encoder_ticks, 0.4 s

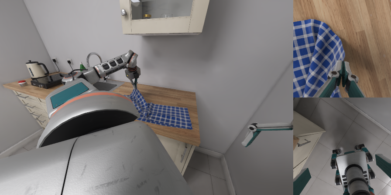R joints 118 5 -87 93 -102 115 -129, 416 44 1132, 0 0 -100, 0 -100 0, 144. L joints 93 110 -77 99 -141 112 57, 312 818 1039, 15 32 -94, 94 25 24, 2. Torso joints 280. Camera 87 82 1390, 35 78 -51, 91 -41 0
3391,2106,1058,3102,892,3356,580,144,3111,3302,1174,3171,444,3320,2693,2,280

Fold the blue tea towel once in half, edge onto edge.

3389,2107,1058,3103,891,3355,581,144,3061,3430,1259,3254,464,3394,2505,0,282
